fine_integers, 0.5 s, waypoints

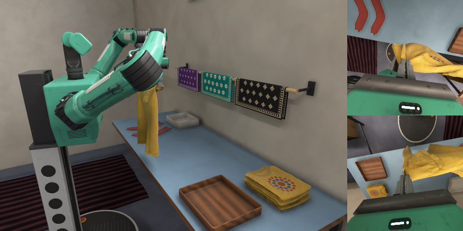R 438 -154 447, 0 0 -100, -25 97 1, 3. L 385 72 452, -1 -1 -100, 26 -97 1, 3. Base. Camera 278 -1190 637, 20 93 -31, 98 -22 -3
43758,-15384,44749,3932,-31144,-78,344,38468,7163,45186,31034,4042,-192,309,0,0,0

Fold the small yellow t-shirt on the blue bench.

41393,-16102,39852,3932,-31129,-103,54,35999,6405,41484,31043,4009,-211,54,-3,-2,3
